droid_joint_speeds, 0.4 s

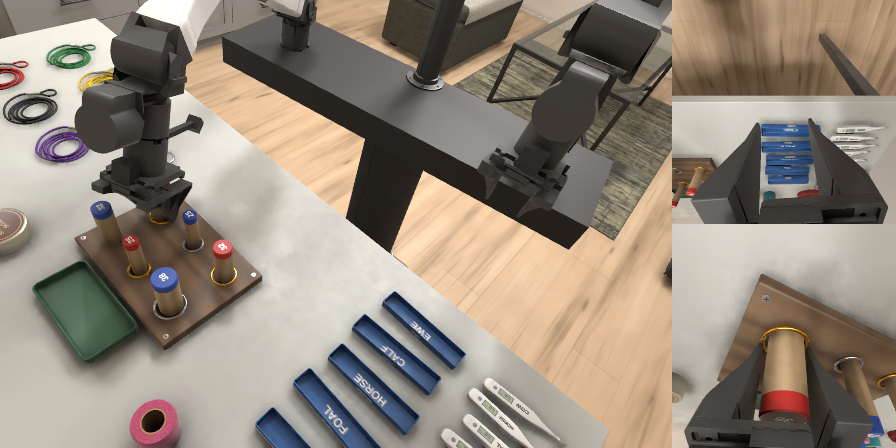R joints 16 62 48 50 90 2, 586 -153 31, 33 8 -94, -24 97 0, 44. L joints 2 -6 117 55 89 -1, 315 291 162, 23 -2 -97, 4 100 -1, 48. Camera 853 284 574, -60 -28 -75, -56 81 14

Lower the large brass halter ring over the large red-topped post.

[0.00, 0.01, 0.00, -0.01, 0.00, 0.00, 0.22, 0.00, 0.00, 0.00, 0.00, 0.00, 0.00, 0.36]
